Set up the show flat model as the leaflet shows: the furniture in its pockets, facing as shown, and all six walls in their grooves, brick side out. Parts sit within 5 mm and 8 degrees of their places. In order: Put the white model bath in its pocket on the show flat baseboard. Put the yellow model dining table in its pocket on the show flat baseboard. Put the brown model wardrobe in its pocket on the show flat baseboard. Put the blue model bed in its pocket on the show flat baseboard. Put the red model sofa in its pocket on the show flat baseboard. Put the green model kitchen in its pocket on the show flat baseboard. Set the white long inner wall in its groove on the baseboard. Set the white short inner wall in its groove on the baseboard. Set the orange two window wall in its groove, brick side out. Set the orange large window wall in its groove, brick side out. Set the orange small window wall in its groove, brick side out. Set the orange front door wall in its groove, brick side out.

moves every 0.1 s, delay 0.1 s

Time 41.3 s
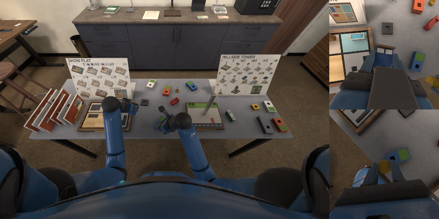C557 R492659327455584531557500582036e550653249 L448654356513584552597500476051e444651261 E500556

L472500498500481500500
L472499499500481500500
L472499500500481501500
L472499500500481501500
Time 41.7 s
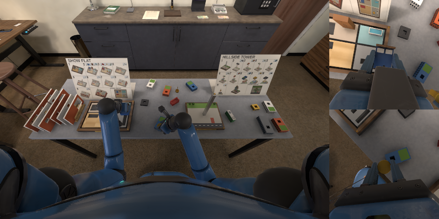C557 R492659327455584531557500582036e550653249 L436654355498584554600500505051e443651259 E500556

L472500501500481500500
L472500501500482500500
L472500502500482500500
L472500502500481500500
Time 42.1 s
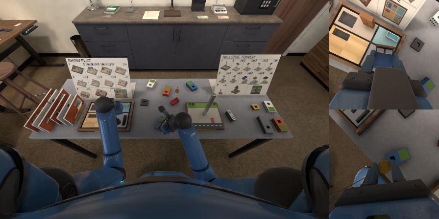C557 R492659327455584531557500582036e550653248 L423654356483584551595500533051e443651261 E500556

L471499503500481501500
L472499504500481501500
L473500505500481500500
L472500506500481500500
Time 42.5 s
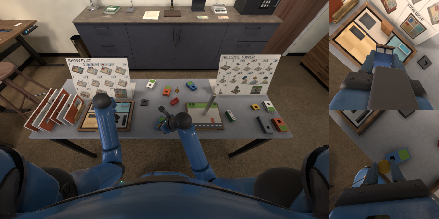C557 R492659327455584531557500582036e550653248 L410654357469584544581500559051e441650266 E500556

L472499507500481500500
L473499508500482500500
L473499509500482500500
L473499511500481501500
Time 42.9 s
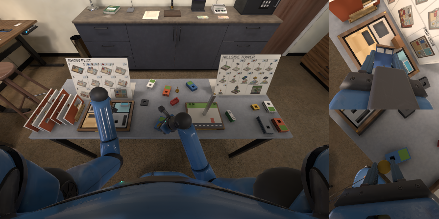C557 R492659327455584531557500582036e550653248 L397654361457585531558500581051e437646277 E500556

L473499512500481501500
L474500513500482500500
L474501514500482500500
L475503514500482500500
